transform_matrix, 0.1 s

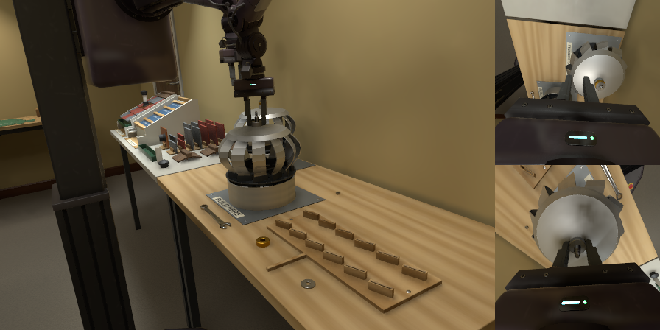R 383 24 999, 0 1 -100, -82 57 1, 31. L 496 358 1088, 0 0 -100, 100 0 0, 22. Base. Camera -114 -897 1183, 42 86 -29, 88 -46 -8
right matrix: -0.575 -0.818 -0.001 0.383 -0.818 0.575 0.009 0.024 -0.007 0.005 -1.000 0.999; gripper: 0.031
left matrix: 0.004 1.000 -0.004 0.496 1.000 -0.004 -0.005 0.358 -0.005 -0.004 -1.000 1.088; gripper: 0.022
base: 0.000 0.000 0.000

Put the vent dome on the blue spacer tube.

right matrix: -0.574 -0.819 -0.002 0.382 -0.818 0.574 0.009 0.023 -0.006 0.007 -1.000 0.998; gripper: 0.046
left matrix: 0.004 1.000 -0.005 0.496 1.000 -0.004 -0.003 0.358 -0.003 -0.005 -1.000 1.088
